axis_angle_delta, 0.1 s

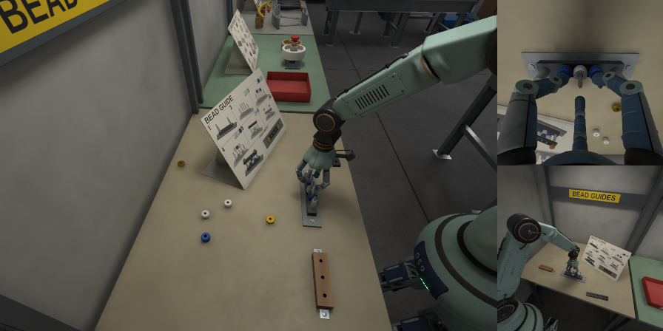R 381 -232 89, 1 0 -100, 54 84 0, 40, tips 0 -28 147, 24 15 147, -24 14 147. Base. Camera 568 314 703, 3 -70 -71, -100 -4 -1

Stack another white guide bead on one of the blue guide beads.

position: 1.9 0.6 2.9; rotation: 0.27 0.95 0.17 0.1; gripper: 4.0; thumb: 0.0 0.0 0.0; index: 0.0 0.0 0.0; middle: -0.1 0.1 0.0
